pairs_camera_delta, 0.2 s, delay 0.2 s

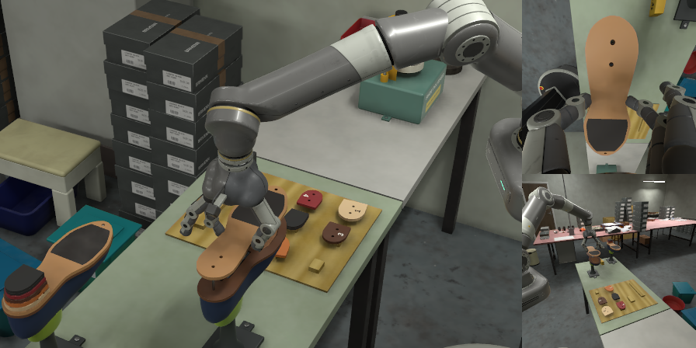R -43 110 1581, 0 75 66, -89 -30 35, 57, tips 0 -42 176, 30 94 177, 0 39 178, -30 103 173. Base. Camera 1273, 2 -82 -57

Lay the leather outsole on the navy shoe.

position x=-1 y=+9 z=+6 rotation rx=+0.6 ry=+0.2 rz=-0.3 grip=-14 thumb thumb_x=+0 thumb_y=+21 thumb_z=-5 index index_x=+0 index_y=+0 index_z=+0 middle middle_x=+0 middle_y=-30 middle_z=-8 ring ring_x=+0 ring_y=+6 ring_z=-3 | base forward=+0 left=+0 turn_left=+0.0
